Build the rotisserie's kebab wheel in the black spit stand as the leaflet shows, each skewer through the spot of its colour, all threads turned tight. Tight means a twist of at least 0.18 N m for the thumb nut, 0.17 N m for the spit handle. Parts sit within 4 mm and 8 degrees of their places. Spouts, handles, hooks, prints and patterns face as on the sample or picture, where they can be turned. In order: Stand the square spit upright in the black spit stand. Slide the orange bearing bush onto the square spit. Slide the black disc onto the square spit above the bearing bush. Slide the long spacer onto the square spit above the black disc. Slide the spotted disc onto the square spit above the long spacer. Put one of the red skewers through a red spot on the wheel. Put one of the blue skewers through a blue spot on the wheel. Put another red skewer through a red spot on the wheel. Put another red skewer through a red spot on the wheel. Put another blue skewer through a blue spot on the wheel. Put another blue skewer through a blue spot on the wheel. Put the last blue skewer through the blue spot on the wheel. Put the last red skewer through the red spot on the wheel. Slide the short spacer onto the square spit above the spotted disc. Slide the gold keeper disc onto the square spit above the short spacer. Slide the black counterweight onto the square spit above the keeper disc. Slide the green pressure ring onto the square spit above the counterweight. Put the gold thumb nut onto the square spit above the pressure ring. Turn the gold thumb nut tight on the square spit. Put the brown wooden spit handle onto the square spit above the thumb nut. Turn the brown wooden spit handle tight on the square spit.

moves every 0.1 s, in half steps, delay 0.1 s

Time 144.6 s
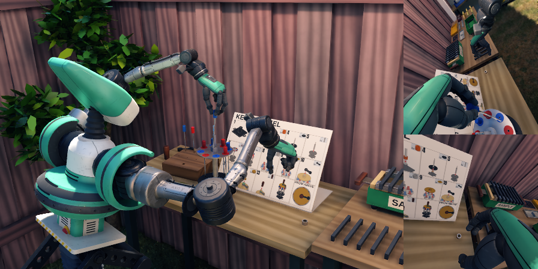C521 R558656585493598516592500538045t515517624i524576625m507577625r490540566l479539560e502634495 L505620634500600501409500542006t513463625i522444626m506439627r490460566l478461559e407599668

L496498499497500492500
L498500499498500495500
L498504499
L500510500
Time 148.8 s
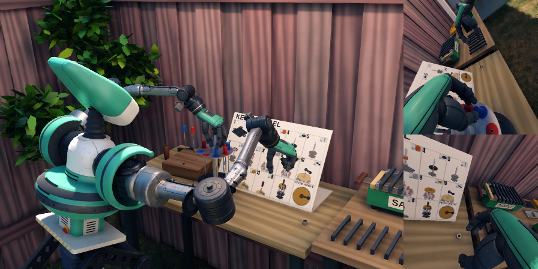C521 R558656585493598516592500538045t515517624i524576625m507577625r490540566l479539560e502634495 L504648634506600499409506542021t513470625i522436626m506432627r490460566l478461559e402607677

L483404549500484500500m501500499e473470498
L477406564499480502500e468470499
L473416575499478502500
L470446589501476503500t501500500
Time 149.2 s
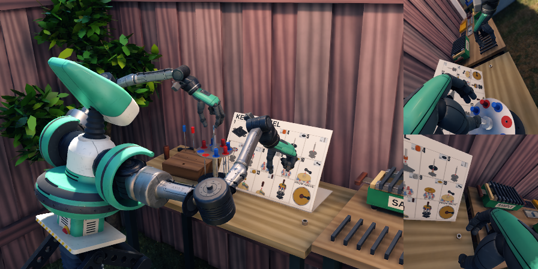C521 R558656585493598516592500538045t515517624i524576625m507577625r490540566l479539560e502634495 L501629645506600499405506531030t514476625i524431626m507431626r490460566l478461559e396601677

L467480603501476503500
L464516608499476502500e456512526
L465538607499478502500e451518526
L467546603501480503500e454524525
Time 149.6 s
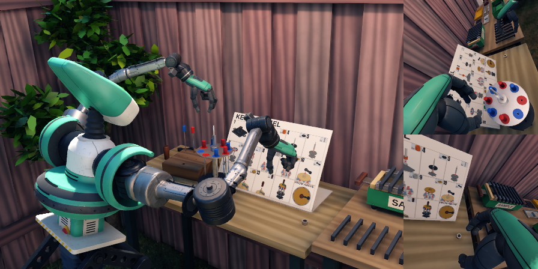C521 R558656585493598516592500538045t515517624i524576625m507577625r490540566l479539560e502634495 L494627666504600500401504514030t515476625i524431626m507431625r490460566l478461559e386603682

L467548603501482503500e461526523
L467548603501480503500e462524520
L465550602501480503500e465528519
L465548602499480502500e468526516
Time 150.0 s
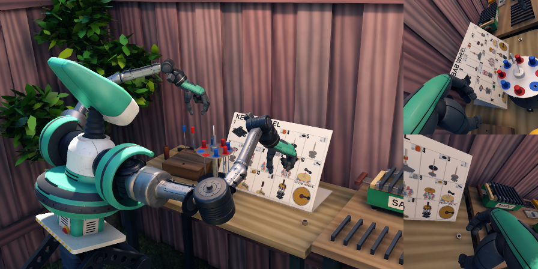C521 R558656585493598516592500538045t515517624i524576625m507577625r490540566l479539560e502634495 L487637687503600500400503500030t515476625i524431626m507431625r490460566l478461559e379609686

L467548603499480502500
L466546605502480501500
L465548602502480501500
L465548602501480503500
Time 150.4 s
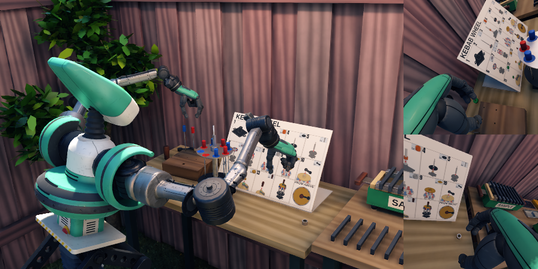C521 R558656585493598516592500538045t515517624i524576625m507577625r490540566l479539560e502634495 L480647709502600500401502485030t515476625i524431626m507431625r490460566l478461559e374615689

L465548602501480503500e495518507
L467546601501480503500e499516504
L468544595500482500500e502518507
L476546568500486500500
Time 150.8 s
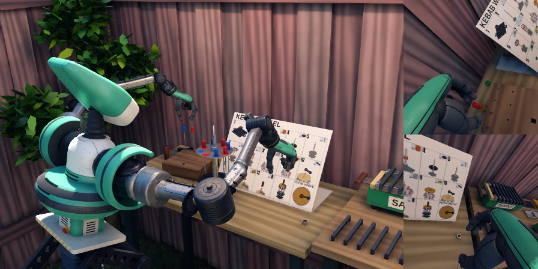C521 R558656585493598516592500538045t515517624i524576625m507577625r490540566l479539560e502634495 L473657730500600500404500472030t515476625i524431626m507431625r490460566l478461559e373619690

L487538540502492501500
L494524515502496501500
L499506504
hold
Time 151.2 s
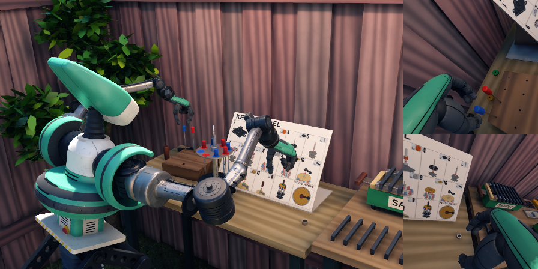C521 R558656585493598516592500538045t515517624i524576625m507577625r490540566l479539560e502634495 L470664738500600500406500466030t515476625i524431626m507431625r490460566l478461559e373621691

hold
L500514500t500496500i500505500m500503500
L500528500t500493500i500507500m500505500
L500536500i500507500m500505500
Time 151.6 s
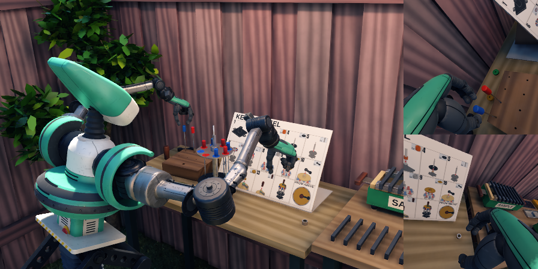C521 R558656585493598516592500538045t515517624i524576625m507577625r490540566l479539560e502634495 L470667738500600501406500466024t515473625i524435626m507433626r490460566l478461559e373622691

L500528500t500494500i500507500m500506500
L500518500t500494500i500507500m500506500
Lt500494500i500507500m500506500
Lt500494499i500508499m500506499
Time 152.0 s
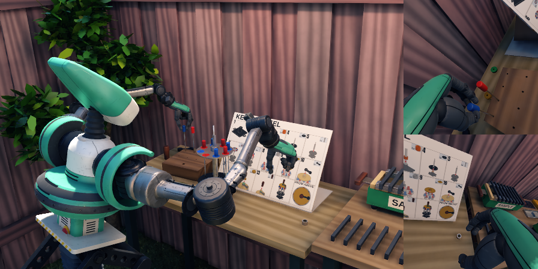C521 R558656585493598516592500538045t515517624i524576625m507577625r490540566l479539560e502634495 L470671738500600501406501466010t515466625i524443626m507440626r490460566l478461559e373624691

Lt500497499i500503499m500502499
Lt501488497i499501500m499505499
Lt500488497i499498500m499505498
Lt500488497
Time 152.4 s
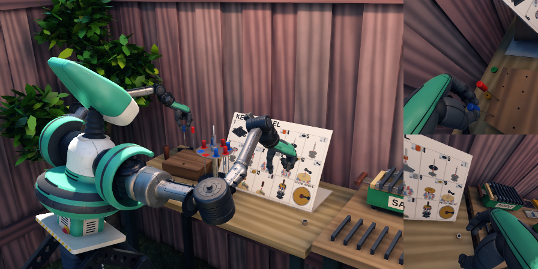C521 R558656585493598516592500538045t515517624i524576625m507577625r490540566l479539560e502634495 L470671738500600501406501466007t516464625i524443627m506440626r490460566l478461559e373624691

Lt499487496i499500500
Lt499487496i498503499
Lt498486495i498506498
Lt498486495m500506498
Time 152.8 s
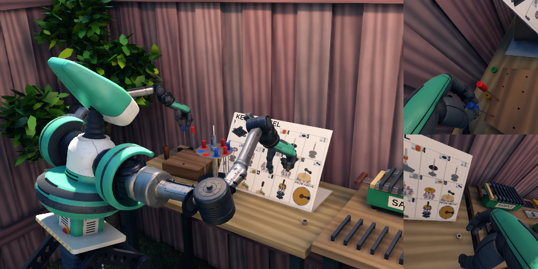C521 R558656585493598516592500538045t515517624i524576625m507577625r490540566l479539560e502634495 L470671738500600501406501466007t515462625i523442627m506439627r490460566l478461559e373624691

hold
hold
hold
L500472500
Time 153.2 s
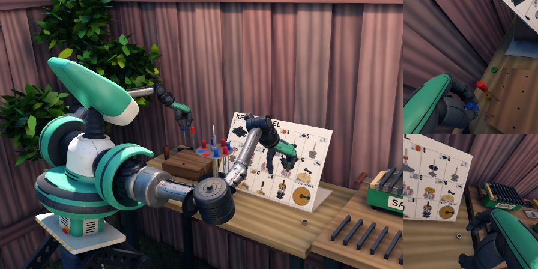C521 R558656585493598516592500538045t515517624i524576625m507577625r490540566l479539560e502634495 L470671738500600501406501466007t513462625i522443626m506438627r490460566l478461559e373624691

L500444500
L501422498e507468494
L499422491
L507426464500502500500
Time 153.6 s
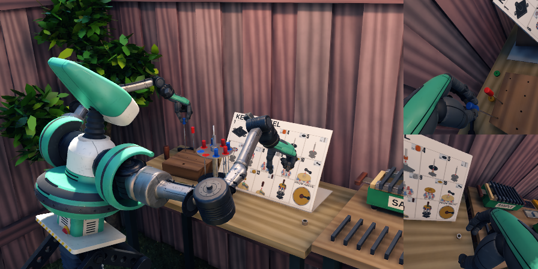C521 R558656585493598516592500538045t515517624i524576625m507577625r490540566l479539560e502634495 L470658738501600501406501466007t513462624i522443626m506438627r490460566l478461559e374619690

L516436431
L521444407497504501500
L523448397497504501500e494466489
L524450394498504499500e496464488
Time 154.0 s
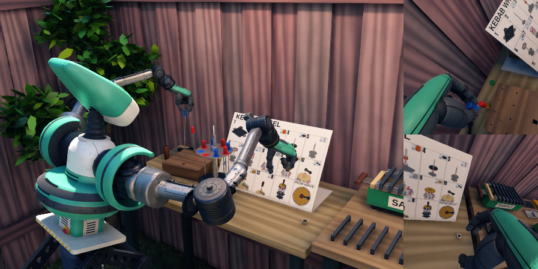C521 R558656585493598516592500538045t515517624i524576625m507577625r490540566l479539560e502634495 L474645721500600500405500469007t513462624i522443626m506438627r490460566l478461559e372613688

L525450392500504500500e501468487
L524450394497506501500e508470486
L524448394e515468484
L524450394498504499500e518464481
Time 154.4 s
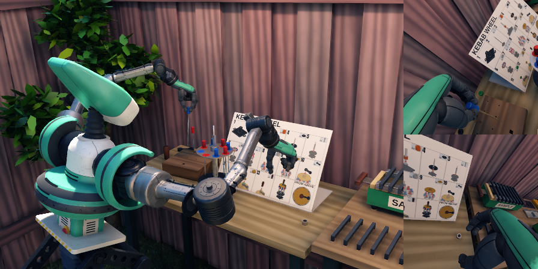C521 R558656585493598516592500538045t515517624i524576625m507577625r490540566l479539560e502634495 L479635698500600499404500472007t513462624i522443626m506438627r490460566l478461559e373606685

L524450394500504500500e521464478
L524448394498506499500e526462476
L524448394497506501500e530464473
L524450394e531462469
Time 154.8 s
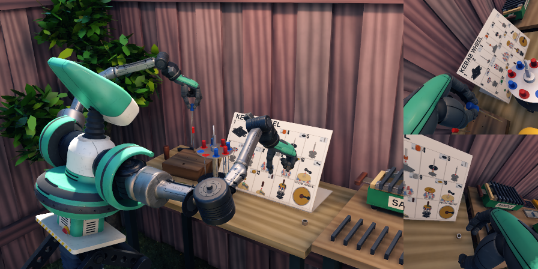C521 R558655585494598516592500538045t515517624i524576625m507577625r490540566l479539560e502634495 L484625676500600499403500475007t513462624i522443626m506438627r490460566l478461559e379598680

L525456392498504499500e536464467
L524464389498506499500e535466466
L522478393e536472467
L517498417498504499500e529482475
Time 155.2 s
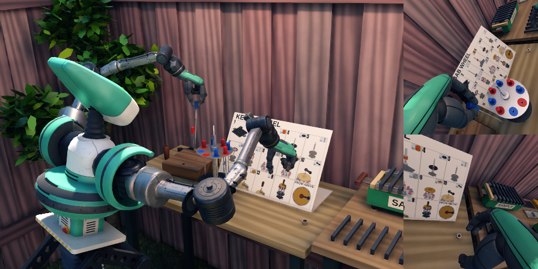C521 R558656585493598516592500538045t515517624i524576625m507577625r490540566l479539560e502634495 L489618654500600498403500478007t513462624i522443626m506438627r490460566l478461559e386591673

L513510445
L506510474
hold
L498500499
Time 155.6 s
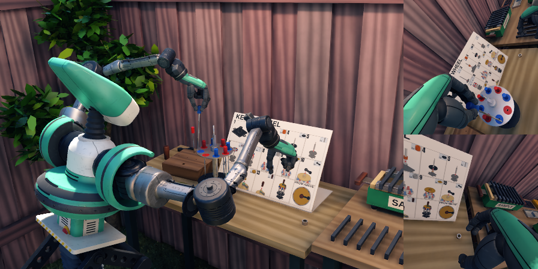C521 R558656585493598516592500538045t515517624i524576625m507577625r490540566l479539560e502634495 L491619646501600498402500479007t513462624i522443626m506438627r490460566l478461559e388590671

hold
hold
hold
L498502499506500496500
L495502496510500491500
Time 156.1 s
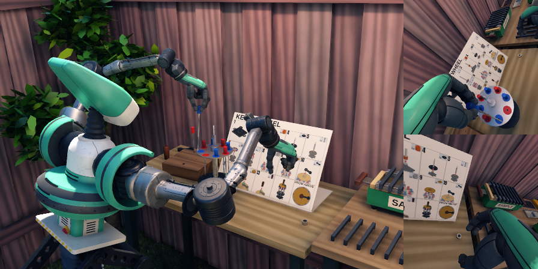C521 R558656585493598516592500538045t515517624i524576625m507577625r490540566l479539560e502634495 L491620646501600499402501479007t513462624i522443626m506438627r490460566l478461559e388590672

L494500493511500489500
L495500496508500490500
L497502497505500493500
L500504500
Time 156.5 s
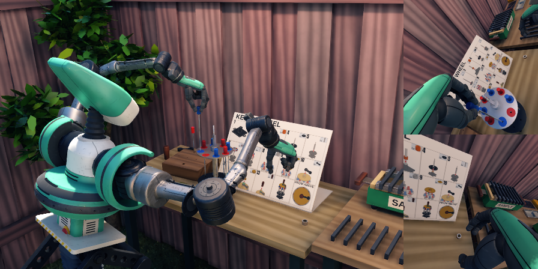C521 R558656585493598516592500538045t515517624i524576625m507577625r490540566l479539560e502634495 L490620645508600505403509479007t513462624i522443626m506438627r490460566l478461559e385589672

L500510500
L500516500
hold
hold
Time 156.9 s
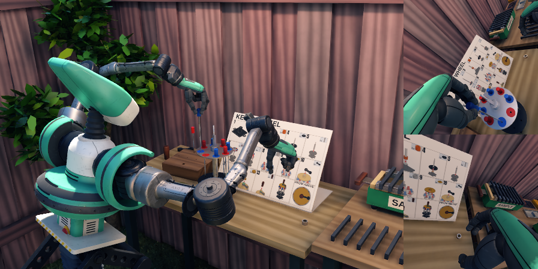C521 R558656585493598516592500538045t515517624i524576625m507577625r490540566l479539560e502634495 L490623645508600505403509479007t513462624i522443626m506438627r490460566l478461559e385590672

hold
L500522500
L499548502e497506507
L499572502e498512512
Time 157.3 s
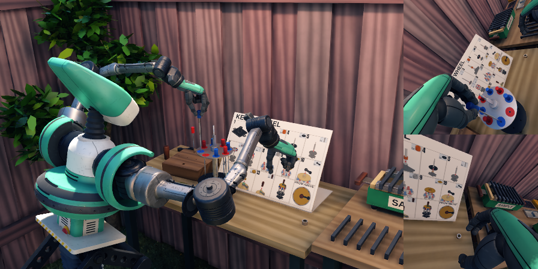C521 R558656585493598516592500538045t515517624i524576625m507577625r490540566l479539560e502634495 L490627646508600505403509479007t513462624i522443626m506438627r490460566l478461559e385590673

L498584499e499516513
L498592499e505520515
L500588500e506518513
L500570500
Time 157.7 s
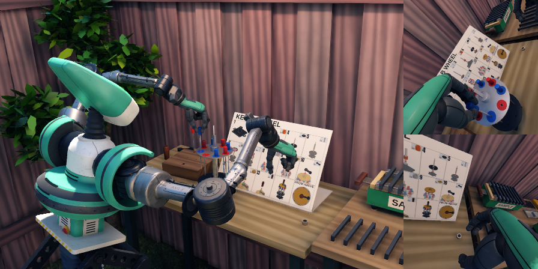C521 R558655585494598516592500538045t515517624i524576625m507577625r490540566l479539560e502634495 L490645646508600504403509479007t513462624i522443626m506438627r490460566l478461559e385594676

L498552499
L498528499
L499518502
L500514500
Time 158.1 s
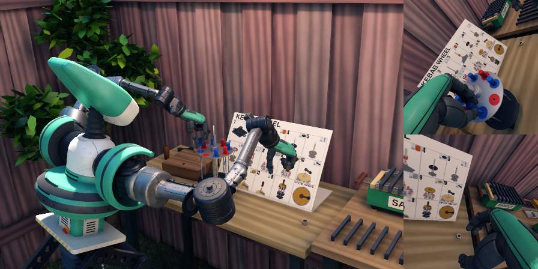C521 R558656585493598516592500538045t515517624i524576625m507577625r490540566l479539560e502634495 L490653646508600504403509479007t513462624i522443626m506438627r490460566l478461559e386596677

L498514499
L498510499
L500504500
hold
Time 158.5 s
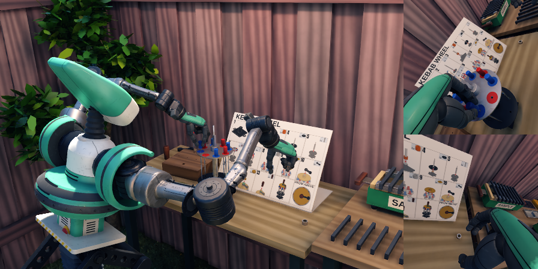C521 R558656585493598516592500538045t515517624i524576625m507577625r490540566l479539560e502634495 L490655646508600504403509479007t513462624i522443626m506438627r490460566l478461559e387597678

hold
L500514500
L500528500
L498524499
L500508500502500501500
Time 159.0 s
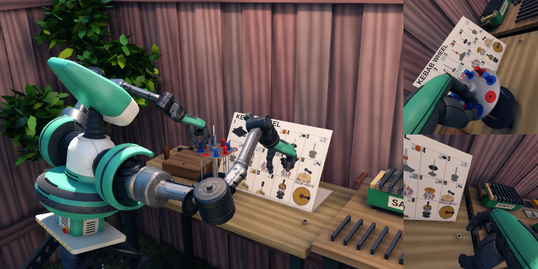C521 R558656585493598516592500538045t515517624i524576625m507577625r490540566l479539560e502634495 L490659646508600504403509479007t513462624i522443626m506438627r490460566l478461559e388598678

hold
hold
Lt501493498m500507498
L499498502t500497499i500502499m500503499
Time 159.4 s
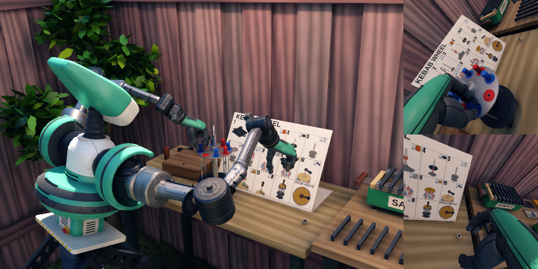C521 R558656585493598516592500538045t515517624i524576625m507577625r490540566l479539560e502634495 L490659646508600505403509479007t513462624i522443626m506438627r490460566l478461559e388598678

Lt500500499i500499500m500499500
L500494500t500501500
L498476499t500501500i499498500m500498500e494488493
L497454501t500502500i499498500m500498500e488484493
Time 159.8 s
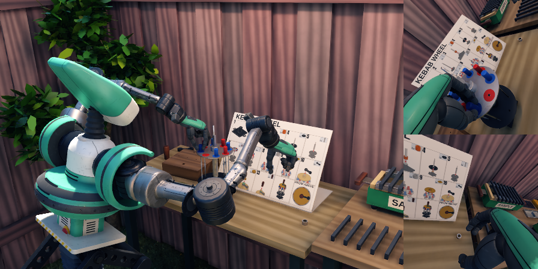C521 R558656585493598516592500538045t515517624i524576625m507577625r490540566l479539560e502634495 L490659646508600505403509479010t513464624i523441626m506436627r490460566l478461559e387597678

L497442514500502500500t500503500i499496500m500496500e481490499
L497446531499504502500t501509500i501491500m500493499e478500507
L493468564499508502500t502510500i501491499m500494498e469518520
L489492594499512502500i502494499m500498498e462534531
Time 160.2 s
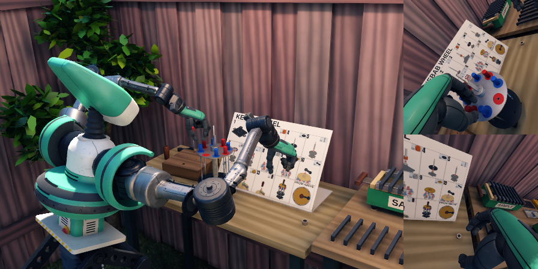C521 R558656585493598516592500538045t515517624i524576625m507577625r490540566l479539560e502634495 L489648650507600505402508481022t513470624i522435626m506431627r490460566l478461559e383597679

L487508611499514504500m500501499e465544534
L488516613499514504500e469546531
L487520611499514504500e475546527
L487522611499514502500e482544523
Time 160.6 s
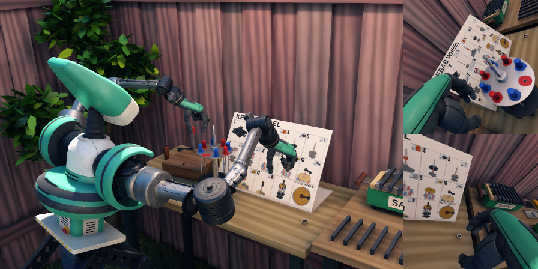C521 R558656585493598516592500538045t515517624i524576625m507577625r490540566l479539560e502634495 L487650672506600503401506491029t514475624i524431625m506430625r490460566l478461559e376606685

L487520611499514502500t501500500e486540518
L487520611501514503500
L487522611500516504500
L488520609499516504500
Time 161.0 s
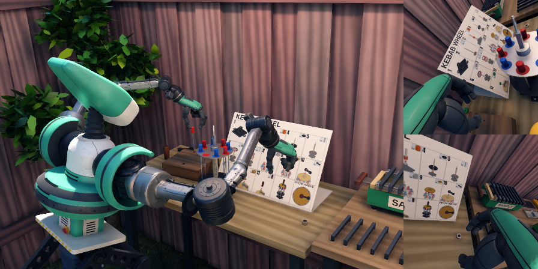C521 R558656585494598516592500538045t515517624i524576625m507577625r490540566l479539560e502634495 L484654695504600502400504501029t515475624i524431625m506431625r490460566l478461559e376615689

L488522609499514502500
L486522608501514503500e538524502
L488520609501514503500
L489520601501514503500
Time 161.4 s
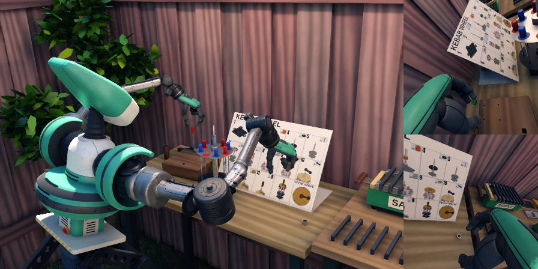C521 R558655585494598516592500538045t515517624i524576625m507577625r490540566l479539560e502634495 L482658718502600501401501511029t515475624i524431625m506431625r490460566l478461559e383621689

L491526574499510502500
L494528543502506501500
L497518518502502501500
hold
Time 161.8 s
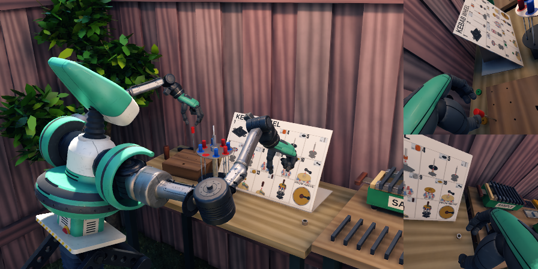C521 R558656585493598516592500538045t515517624i524576625m507577625r490540566l479539560e502634495 L480664732500600500402500518029t515475624i524431625m506431625r490460566l478461559e392626688

hold
hold
L499514502t500497500i500503500m500503500
L499528502t500495500i500505500m500505500
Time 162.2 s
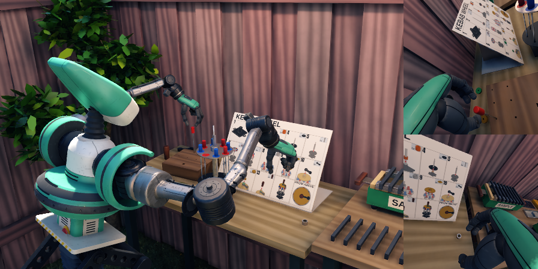C521 R558656585493598516592500538045t515517624i524576625m507577625r490540566l479539560e502634495 L480664732500600500402500518029t515475624i524431625m506431625r490460566l478461559e392626688

L499534502i500505500m500505500
L500530500t500496500i500505500m500505500
L500518500t500496500i500505500m500505500
Lt500496500i500505500m500505500
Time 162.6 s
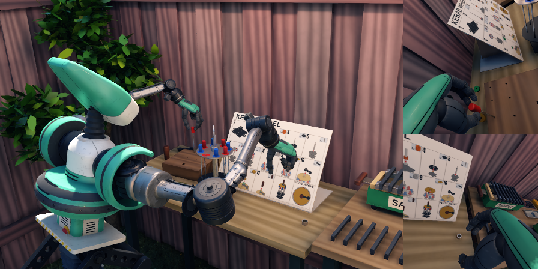C521 R558656585493598516592500538045t515517624i524576625m507577625r490540566l479539560e502634495 L480670732500600500402500518018t515470624i524437625m506437625r490460566l478461559e391629689

Lt500496500i500505500m500505500
Lt500496500i500505500m500505500
Lt500501500i500506500m500500499
Li500506500m500500499
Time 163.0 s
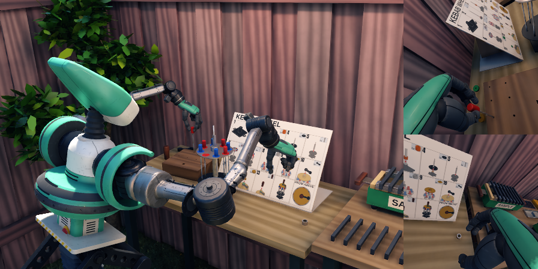C521 R558656585493598516592500538045t515517624i524576625m507577625r490540566l479539560e502634495 L480671732500600501402500518010t516467625i524443626m506441626r490460566l478461559e391629689

Lt500492499i498504498m499505498
Li499500500m499504500
Li500497501
Li499499500m499504499
